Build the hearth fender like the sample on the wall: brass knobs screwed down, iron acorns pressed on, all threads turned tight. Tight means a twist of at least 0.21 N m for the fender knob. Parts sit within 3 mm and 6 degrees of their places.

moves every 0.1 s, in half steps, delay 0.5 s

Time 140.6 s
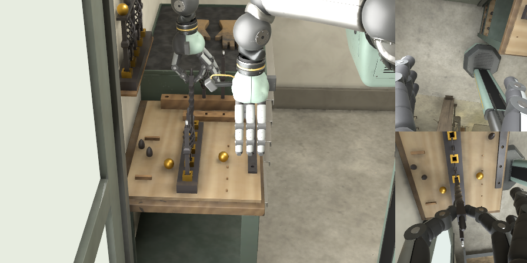C532 R493726673506600500599494492005t500487644i523577645m500510646r477578645e538626722 L527696552500600500503500600126t500576645i523426647m500426647r477426647e583610506

R503514503
R503512501
R503508501
hold
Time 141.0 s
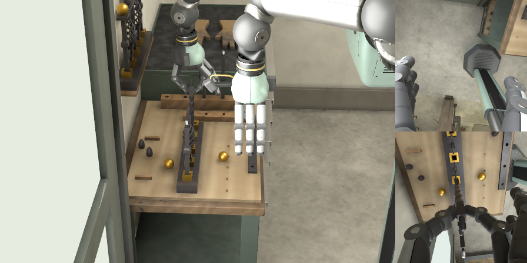C532 R493735672506600500599494492005t500487644i523577645m500510646r477578645e536631722 L526696552500600500503500600126t500576645i523426647m500426647r477426647e583610506

hold
hold
R501506502499502498500
R499516503
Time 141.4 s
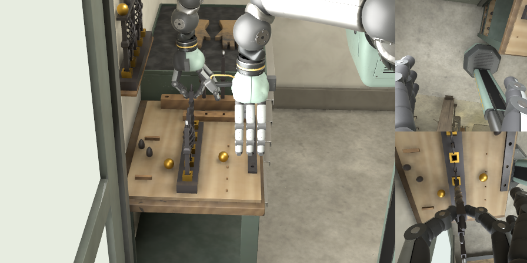C532 R493739672506600500599494492005t500487644i523577645m500510646r477578645e535633721 L527696552500600500503500600126t500576645i523426647m500426647r477426647e583610506

R499524503e493514488
R501528502e493514488
R503530501e493516490
R503528501
R503516503
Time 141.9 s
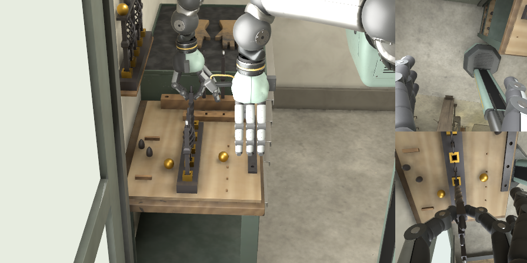C532 R493740672507600500599493492005t500487644i523577645m500510646r477578645e535634721 L527696552500600500503500600126t500576645i523426647m500426647r477426647e583610506

hold
hold
hold
Rt500518492m500471484
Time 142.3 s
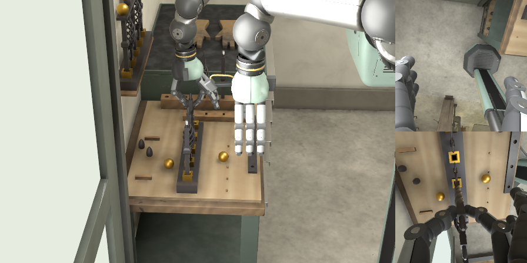C532 R493746672507600500599493491005t500487644i523577645m500510646r477578645e534637719 L526696552500600500503500600126t500576645i523426647m500426647r477426647e583610506

R503500501t500506498m500489496
Rt500499500m500500501
Rm500501500
R503500503
